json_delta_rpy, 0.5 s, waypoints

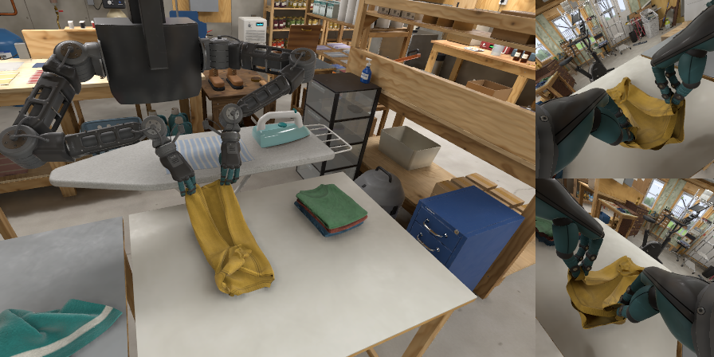R 425 -5 126, -2 15 -99, 97 23 1, 0, tips 17 42 124, 23 53 126, 8 51 125, -13 47 122. L 428 112 130, -1 -16 -99, -98 18 -1, 0, tips 16 -37 125, 22 -50 126, 6 -49 125, -13 -47 122. Base. Camera 1238 -170 740, -72 40 -57, 45 89 5

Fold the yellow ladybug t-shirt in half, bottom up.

{"right": {"position": {"x": -0.3, "y": 2.3, "z": 33.6}, "rotation": {"roll": 0.3, "pitch": 0.5, "yaw": -0.8}, "thumb": {"thumb_x": 2.8, "thumb_y": 38.8, "thumb_z": -22.7}, "index": {"index_x": -4.0, "index_y": -27.2, "index_z": -13.6}, "middle": {"middle_x": -3.0, "middle_y": -11.1, "middle_z": -6.9}, "ring": {"ring_x": 0.0, "ring_y": -0.1, "ring_z": 0.0}}, "left": {"position": {"x": 1.9, "y": 2.2, "z": 33.1}, "rotation": {"roll": 0.0, "pitch": 0.7, "yaw": -1.1}, "thumb": {"thumb_x": 5.3, "thumb_y": -43.1, "thumb_z": -24.1}, "index": {"index_x": -4.4, "index_y": 26.0, "index_z": -14.1}, "middle": {"middle_x": -0.8, "middle_y": 12.5, "middle_z": -7.2}, "ring": {"ring_x": 0.0, "ring_y": 0.1, "ring_z": 0.0}}}
